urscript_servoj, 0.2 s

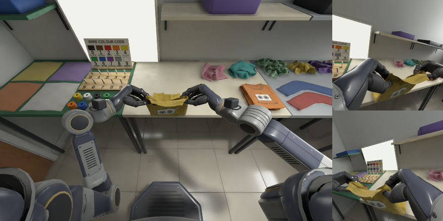R joints 78 64 -93 128 54 -28 66, 439 -72 972, 19 82 -54, 95 0 33, 0, tips 16 40 124, 22 55 125, 4 52 125, -12 48 121, -27 50 110. L joints 11 11 0 129 53 -79 21, 434 73 972, 18 -82 -54, -95 0 -32, 1, tips 15 -38 124, 20 -54 126, 5 -54 125, -12 -48 122, -28 -49 109. Torso joints 471. Base. Head 0 52. Camera 107 -1 1325, 61 0 -79, 0 -100 0
servoj([1.3587, 1.1107, -1.6286, 2.2391, 0.9407, -0.4899, 1.1484]) # right
rq_move(255) # right
set_thumb([0.016, 0.040, 0.124]) # right
set_index([0.022, 0.055, 0.125]) # right
set_middle([0.004, 0.052, 0.125]) # right
set_ring([-0.012, 0.048, 0.121]) # right
set_little([-0.027, 0.050, 0.110]) # right
servoj([0.1899, 0.1954, 0.0072, 2.2482, 0.9241, -1.3819, 0.3715]) # left
rq_move(254) # left
set_thumb([0.015, -0.038, 0.124]) # left
set_index([0.020, -0.054, 0.126]) # left
set_middle([0.005, -0.054, 0.125]) # left
set_ring([-0.012, -0.048, 0.122]) # left
set_little([-0.028, -0.049, 0.109]) # left
set_torso([0.471])
set_base([0.000, 0.000, 0.0000])
set_head([0.0017, 0.9088])

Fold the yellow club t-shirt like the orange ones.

servoj([1.2345, 1.2048, -1.5525, 2.1156, 1.0981, -0.5327, 1.1713]) # right
set_thumb([0.017, 0.058, 0.116]) # right
set_index([0.020, 0.044, 0.121]) # right
set_middle([0.005, 0.047, 0.123]) # right
servoj([0.1734, 0.3421, -0.0110, 2.1317, 0.8661, -1.4680, 0.4839]) # left
rq_move(255) # left
set_thumb([0.017, -0.058, 0.116]) # left
set_index([0.020, -0.041, 0.120]) # left
set_middle([0.005, -0.048, 0.122]) # left
set_ring([-0.013, -0.048, 0.122]) # left
set_little([-0.027, -0.050, 0.109]) # left
